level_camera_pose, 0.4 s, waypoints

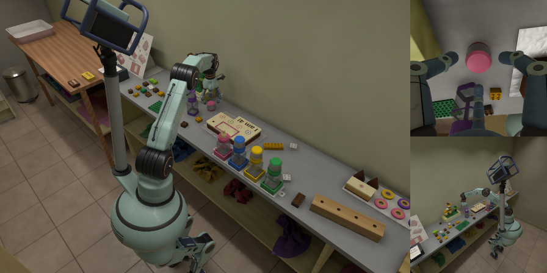R -8 933 1354, 0 100 0, 10 0 -100, 69, tips 0 -43 146, 37 21 146, -37 22 146. Base. Camera 1001, -3 67 74, 100 5 0
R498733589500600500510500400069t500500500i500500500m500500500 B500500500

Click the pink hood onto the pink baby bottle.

R498740589500600500510500400055t500507500i493497500m507497500
